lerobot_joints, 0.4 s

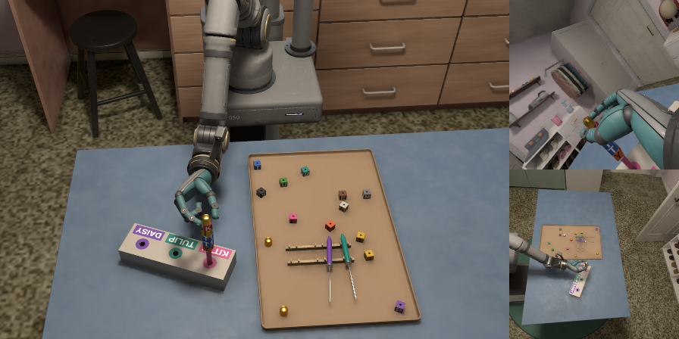R joints 18 35 3 109 -4 -52 90, 651 -118 1013, 91 42 -4, 42 -91 0, 11, tips 13 23 105, 13 56 105, 5 37 62. Torso joints 515. Base. Camera 1356 -87 1852, -70 6 -71, 8 100 0
{"j1.pos": 17.8, "j2.pos": 34.9, "j3.pos": 2.9, "j4.pos": 108.6, "j5.pos": -4.3, "j6.pos": -51.8, "j7.pos": 89.7, "grip.pos": 14, "thumb_x.pos": 12.5, "thumb_y.pos": 22.8, "thumb_z.pos": 104.8, "index_x.pos": 12.7, "index_y.pos": 56.2, "index_z.pos": 105.2, "middle_x.pos": 5.4, "middle_y.pos": 36.8, "middle_z.pos": 62.1, "t1.pos": 515.2, "forward.pos": 0.0, "left.pos": 0.0, "turn_left.pos": 0.0}

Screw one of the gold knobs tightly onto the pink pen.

{"j1.pos": 17.8, "j2.pos": 35.2, "j3.pos": 2.9, "j4.pos": 108.4, "j5.pos": -4.4, "j6.pos": -51.8, "j7.pos": 89.8, "grip.pos": 0, "thumb_x.pos": 13.6, "thumb_y.pos": 33.4, "thumb_z.pos": 102.9, "index_x.pos": 13.7, "index_y.pos": 47.3, "index_z.pos": 103.4, "middle_x.pos": 5.3, "middle_y.pos": 36.9, "middle_z.pos": 62.3, "t1.pos": 515.2, "forward.pos": 0.0, "left.pos": 0.0, "turn_left.pos": 0.0}
